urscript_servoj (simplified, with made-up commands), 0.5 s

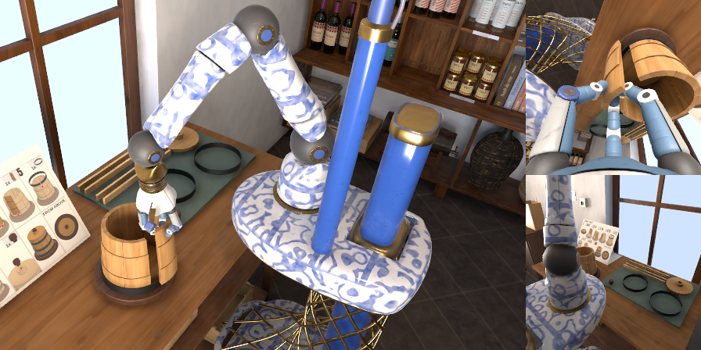R joints -41 25 18 114 -13 50 67, 286 311 218, -3 -13 -99, 100 -1 -3, 2, tips 0 -16 146, 5 3 145, -4 3 145. Torso joints 592. Base. Camera -247 978 1049, 32 -73 -61, -88 -47 10
servoj([-0.7174, 0.4420, 0.3097, 1.9855, -0.2324, 0.8744, 1.1737])
rq_move(251)
set_thumb([0.000, -0.016, 0.146])
set_index([0.005, 0.003, 0.145])
set_middle([-0.004, 0.003, 0.145])
set_torso([0.592])
set_base([0.000, 0.000, 0.0000])

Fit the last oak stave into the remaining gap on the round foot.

servoj([-0.7151, 0.4426, 0.3077, 1.9825, -0.2347, 0.8713, 1.1698])
rq_move(179)
set_thumb([0.000, 0.017, 0.123])
set_index([-0.030, -0.017, 0.106])
set_middle([0.031, -0.018, 0.105])
set_base([0.000, 0.000, 0.0001])
